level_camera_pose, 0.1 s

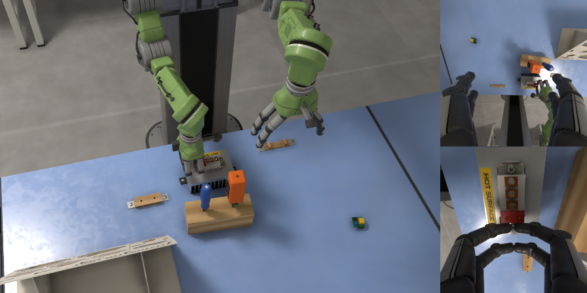R -29 1242 833, 0 100 0, 28 0 -96, 3, tips 18 -10 131, 18 9 131, -18 7 130, -18 -7 130. L 200 899 709, 0 100 0, -96 0 -28, 126, tips 18 74 147, 18 -74 147, -18 -74 147, -18 74 147. Base. Camera 1319, 4 81 59, 100 -5 0
R493811458500600500528500404003t500500500i500500500m500500500r500500500 L550725427500600500404500472126t500500500i500500500m500500500r500500500 B500500500

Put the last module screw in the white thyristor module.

R493811458500600500528500404000t500501499i500498499
